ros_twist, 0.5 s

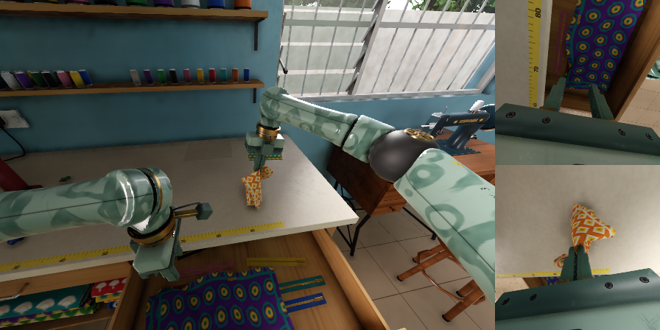R 654 -127 259, 0 18 -98, 0 -98 -18, 2. L 416 111 205, 0 -1 -100, -100 0 0, 40. Base. Head -10 35. Camera 219 -15 587, 81 -14 -57, -17 -98 0

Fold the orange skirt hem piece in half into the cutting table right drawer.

right_twist: {linear: {x: 0.001, y: -0.038, z: -0.039}, angular: {x: 0.27, y: 0.01, z: 0.00}}
right_gripper: {position: 0.003}
left_twist: {linear: {x: 0.000, y: 0.000, z: 0.000}, angular: {x: 0.00, y: 0.00, z: 0.00}}
left_gripper: {position: 0.040}
cmd_vel: {linear: {x: 0.000, y: 0.000}, angular: {z: 0.000}}
head: {pan: 0.00, tilt: 0.00}
